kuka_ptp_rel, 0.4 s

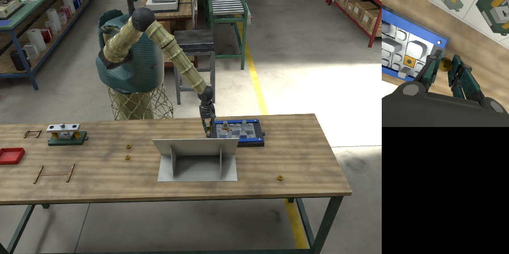R joints 133 1 15 100 -22 -32 -115, 769 -99 115, 6 1 -100, -61 -79 -5, 25. Torso joints 698. Base. Camera 1707 -1105 1276, -56 52 -64, 71 70 -5

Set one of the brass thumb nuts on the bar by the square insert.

PTP_REL {A1 -4.55, A2 0.09, A3 1.65, A4 -6.37, A5 -1.30, A6 -4.98, A7 -4.01}
GRIP(0.0)
